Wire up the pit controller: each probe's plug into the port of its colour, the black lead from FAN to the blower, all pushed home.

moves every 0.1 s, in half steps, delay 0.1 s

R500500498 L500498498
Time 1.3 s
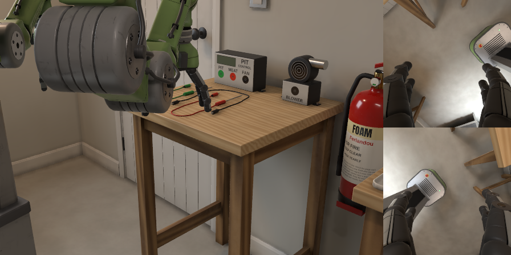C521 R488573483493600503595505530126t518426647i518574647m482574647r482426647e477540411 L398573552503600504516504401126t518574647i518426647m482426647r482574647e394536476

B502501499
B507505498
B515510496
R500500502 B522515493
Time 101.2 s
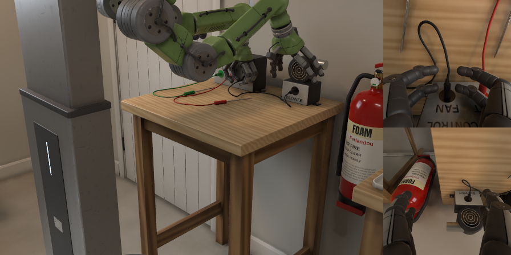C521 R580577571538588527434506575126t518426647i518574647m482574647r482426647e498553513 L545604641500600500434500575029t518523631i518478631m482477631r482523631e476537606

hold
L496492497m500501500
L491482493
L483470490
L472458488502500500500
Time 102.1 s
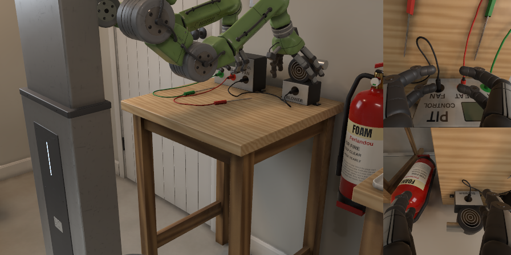C521 R580577571538588527434506575126t518426647i518574647m482574647r482426647e498553513 L534592642505600506434499575042t518530631i518471632m482471632r482529632e466541602

L417468541518500485500t500515513i500482513m500482513r500517512
L415470542520500483500t500516508i500482507m500482507r500518507
L417470541520500483500t500517504i500481503m500481503r500519503
L419468543520500483500t500520501i500482501m500482501r500519501
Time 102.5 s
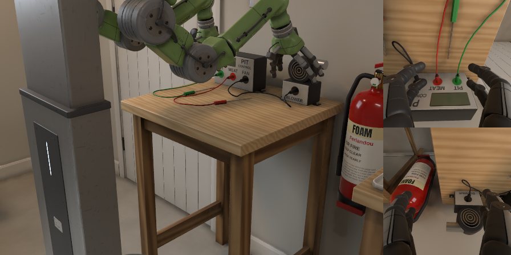C521 R580577571538588527434506575126t518426647i518574647m482574647r482426647e499554513 L517585651518596520434497575084t518549646i518449646m482448646r482551646e449549597

L423470541518500485500t500520500i500482500m500482500r500518500
L426472538516500486500t500515500i500486500m500486500r500514500
L439478530515500488500
L460486519511500492500r500502500
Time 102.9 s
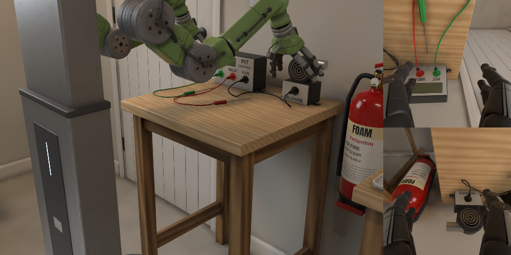C521 R580577571538588527434506575126t518426647i518574647m482574647r482426647e499554513 L501578661529590532434495575126t518573647i518427647m482427647r482574647e435555592

L477492509
L490496503502498500500
hold
hold
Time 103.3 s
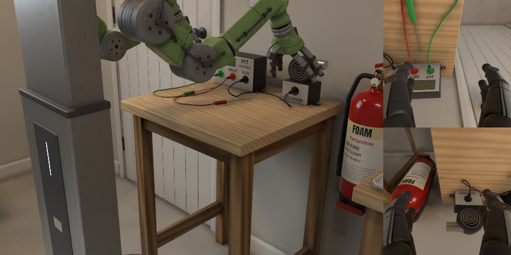C521 R580577571538588527434506575126t518426647i518574647m482574647r482426647e499554513 L497577663531588535433494574126t518574647i518426647m482425647r482574647e431556590

hold
Le502510502
hold
hold
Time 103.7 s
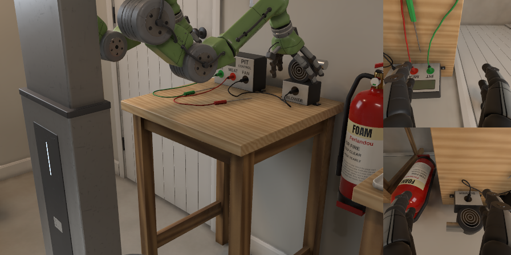C521 R580577571538588527434506575126t518426647i518574647m482574647r482426647e499554513 L497577663531588535433494574126t518574647i518426647m482425647r482574647e432557590

hold
hold
hold
hold
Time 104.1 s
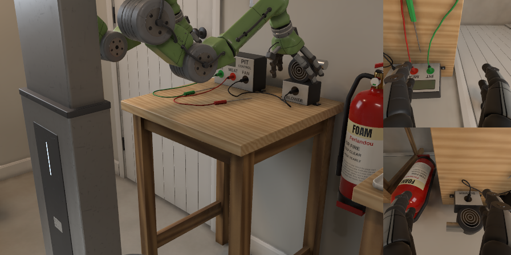C521 R580577571538588527434506575126t518426647i518574647m482574647r482426647e499554513 L497577663531588535433494574126t518574647i518426647m482425647r482574647e432557590

hold
hold
hold
hold
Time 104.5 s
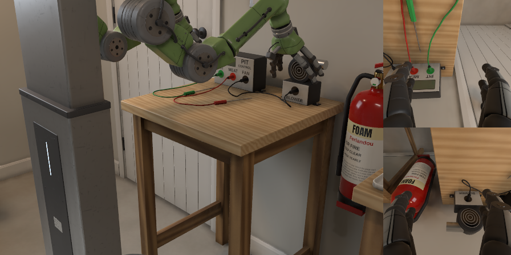C521 R580577571538588527434506575126t518426647i518574647m482574647r482426647e499554513 L497577663531588535433494574126t518574647i518426647m482425647r482574647e432557590

done
